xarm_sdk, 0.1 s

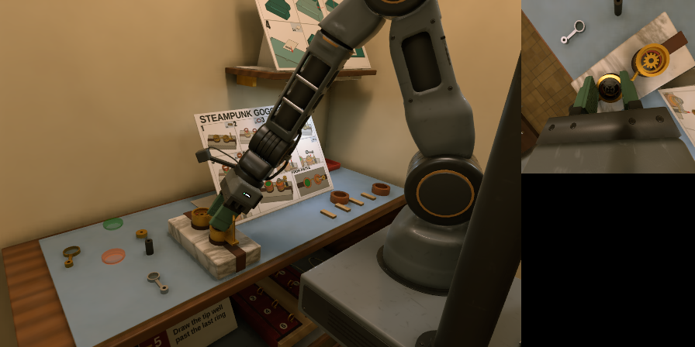R 390 225 953, 25 52 -82, 90 -44 0, 36. Base. Camera -129 553 1291, 71 -60 -36, -64 -77 3
arm.set_servo_cartesian([390.2, 225.1, 952.7, 180.0, -35.1, 63.8])
arm.set_gripper_position(330)
base.move(0.0, 0.0, 0.0)

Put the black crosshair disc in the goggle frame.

arm.set_servo_cartesian([390.3, 225.2, 952.4, 179.9, -35.1, 63.8])
arm.set_gripper_position(466)
base.move(0.1, 0.0, 0.0)
